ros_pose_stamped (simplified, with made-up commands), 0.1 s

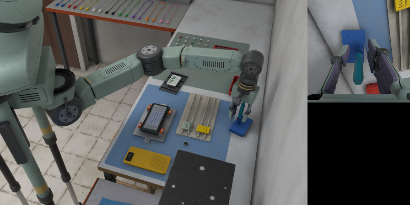R 878 -34 80, 0 -1 -100, -69 73 0, 37. Base. Camera 402 -781 926, 13 72 -69, 98 -19 -1
pose: {position: {x: 0.8776, y: -0.0338, z: 0.0797}, orientation: {x: 0.369, y: -0.930, z: 0.003, w: 0.003}}
gripper: {position: 0.0373}
base: {forward: 0.0000, left: 0.0000, turn_left: 0.000}

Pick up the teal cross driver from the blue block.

pose: {position: {x: 0.8887, y: -0.0237, z: 0.0717}, orientation: {x: 0.369, y: -0.929, z: -0.001, w: 0.000}}
gripper: {position: 0.0343}
base: {forward: -0.0002, left: 0.0001, turn_left: 0.000}
